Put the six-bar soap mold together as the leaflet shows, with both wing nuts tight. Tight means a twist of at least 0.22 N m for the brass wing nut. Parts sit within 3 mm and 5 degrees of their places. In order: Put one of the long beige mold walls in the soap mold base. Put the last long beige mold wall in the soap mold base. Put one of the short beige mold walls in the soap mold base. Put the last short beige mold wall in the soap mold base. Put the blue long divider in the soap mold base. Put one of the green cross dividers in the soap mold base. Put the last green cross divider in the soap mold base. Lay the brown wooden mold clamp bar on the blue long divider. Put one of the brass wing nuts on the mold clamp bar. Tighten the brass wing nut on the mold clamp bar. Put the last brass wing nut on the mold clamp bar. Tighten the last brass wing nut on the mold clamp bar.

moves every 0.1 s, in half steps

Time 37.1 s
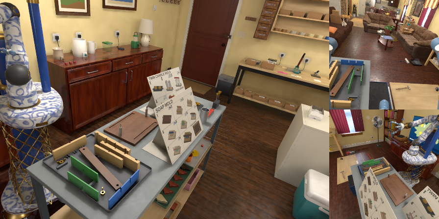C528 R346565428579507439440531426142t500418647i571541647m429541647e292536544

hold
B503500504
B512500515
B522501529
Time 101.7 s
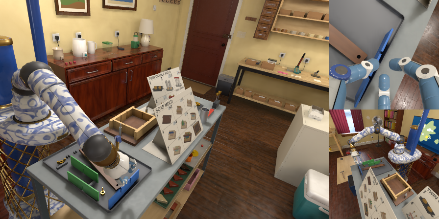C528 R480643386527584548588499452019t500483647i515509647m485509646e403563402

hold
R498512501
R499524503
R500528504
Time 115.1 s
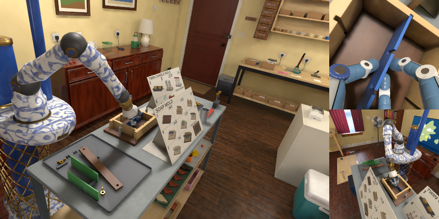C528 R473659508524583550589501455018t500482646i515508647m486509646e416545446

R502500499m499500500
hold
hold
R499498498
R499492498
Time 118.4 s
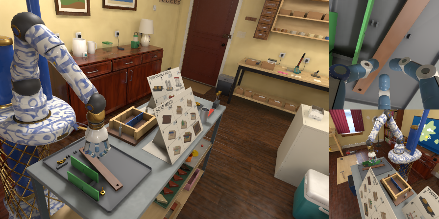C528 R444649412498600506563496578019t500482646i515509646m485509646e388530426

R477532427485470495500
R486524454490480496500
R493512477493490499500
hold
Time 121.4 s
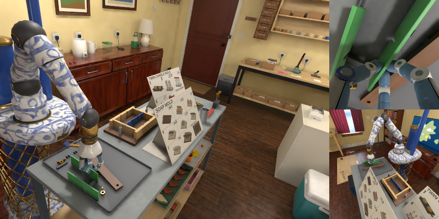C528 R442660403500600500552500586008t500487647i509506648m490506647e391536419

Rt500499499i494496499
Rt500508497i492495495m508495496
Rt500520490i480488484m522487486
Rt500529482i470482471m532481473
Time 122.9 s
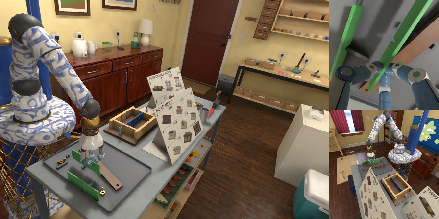C528 R443650408500600500552500586000t500490646i505504645m495505645e388531423

R534448585
R540462605499498503500
R543472612
R545474613
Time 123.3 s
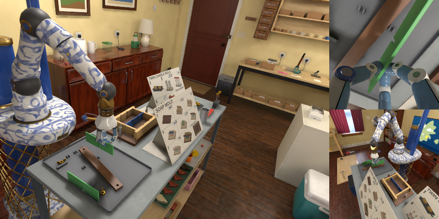C528 R452642430499600499551501586000t500490646i505504645m495505645e390527435

R545476611503498501500
R543476612
R543478612
R543480612500498500500
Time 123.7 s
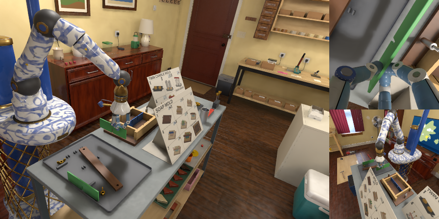C528 R462637455498600499550501587000t500490646i505504645m495505645e396528443

R545480611
R546478613501498502500
R544478614
R543478612502498499500
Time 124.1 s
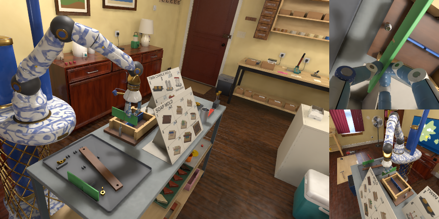C528 R472632480497600499549502587000t500490646i505504645m495505645e405532453

R541480608502498499500
R540488598
R525512563
R510532526
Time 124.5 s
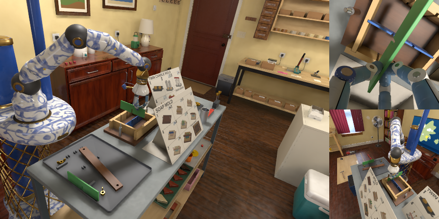C528 R478632498497600499548502588000t500490646i504504645m495505645e413539462

R501524504
R500508500
R499500498500498500500
hold
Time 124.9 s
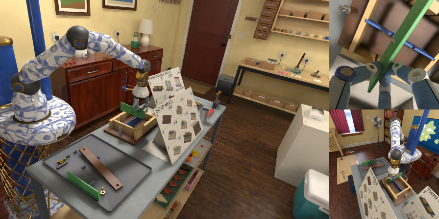C528 R479634498497600500548502588000t500490646i505504645m495505645e414541463

hold
R500516500
R498532501502500499500
R500536500
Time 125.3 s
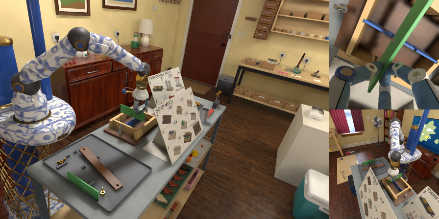C528 R479638498497600500548501588000t500490646i504504645m495505645e415542463

R499530498
R500516500
hold
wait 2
R498502501499500498500
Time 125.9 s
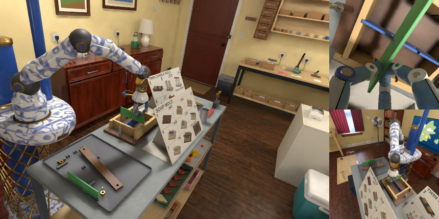C528 R479642498497600500548501588000t500490646i504504645m495505645e417543463

R496504501
R498506501
R500508500
R500510500
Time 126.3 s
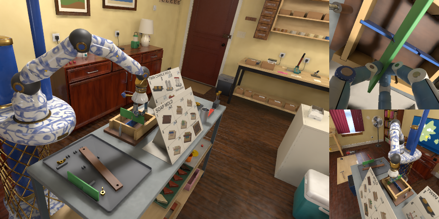C528 R478643498498600500548501588000t500490646i504504645m495505645e417543463

R499510498
R499506498
R500502500
hold
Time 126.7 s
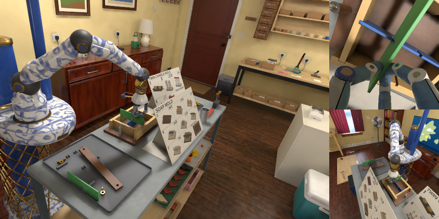C528 R478645498498600500548501588000t500490646i504504645m495505645e417544463

hold
hold
R500504500
R500508500
R500510500
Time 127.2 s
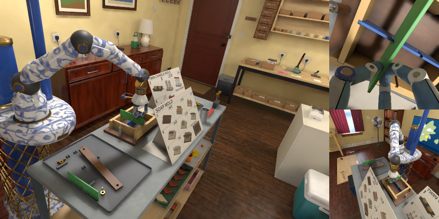C528 R478646498498600500548501588000t500490646i504504645m495505645e418544463

R499510498
R499510498
R500510500
R500510500
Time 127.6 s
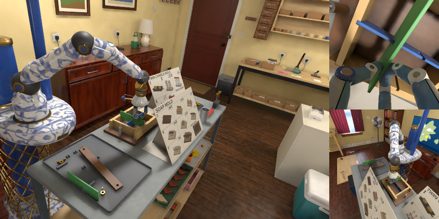C528 R478649498498600500548501588000t500490646i504504645m495505645e418545464

R500510500
R500510500
R500512500
R500510500
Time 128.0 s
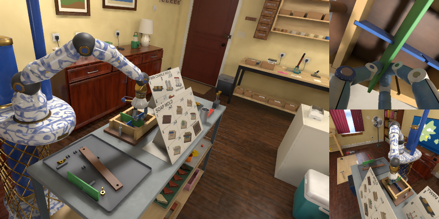C528 R479652498498600500548501588000t500490646i505504645m495505645e419547464

R500510500
R498510501
R498510501
R500510500
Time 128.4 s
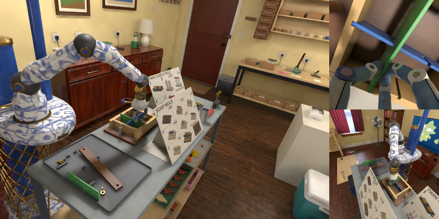C528 R478654498498600500548501588000t500490646i504504645m495505645e420548464

R500510500
R500510500
R500510500
R500510500
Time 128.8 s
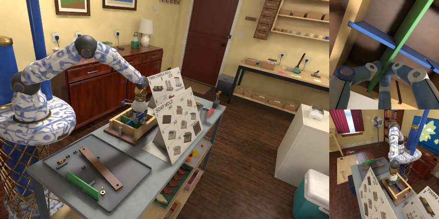C528 R479656498498600500548501588000t500490646i504504645m495505645e421549464

R499508498
R499504498
hold
R500504500
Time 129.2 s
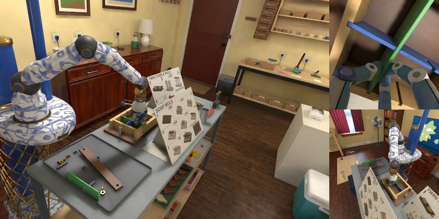C528 R479657498498600500548501588000t500490646i504504645m495505645e421549464

R500500500
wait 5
Rt500515492i482489487m517489488
Rt500500499i499500500m501500500
Rt500499500i501500500m499500500
Rt500499500i501501500m499501500
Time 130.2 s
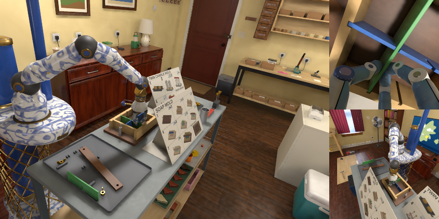C528 R479657498498600500548501588004t500487646i506505646m493506646e421549464

Rt500499499i501501499m499500499
Rt500498499i502501499m498501499
Rt500495500i507503500m495502500
Rt500494500m494502501
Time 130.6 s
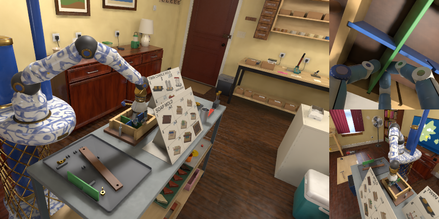C528 R479657498498600500548501588011t500484646i510507646m490507645e421549464

Rt500497501i506502501m494502502
hold
Rt500501501
Rt500501500i501500500
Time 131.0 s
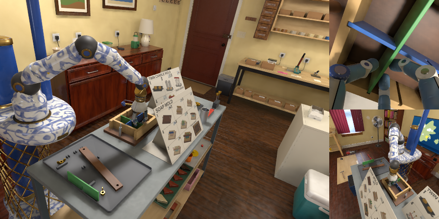C528 R479657498498600500548501588018t500482647i514509647m486509647e421549464

hold
R501500502
hold
R500498500
R500494500
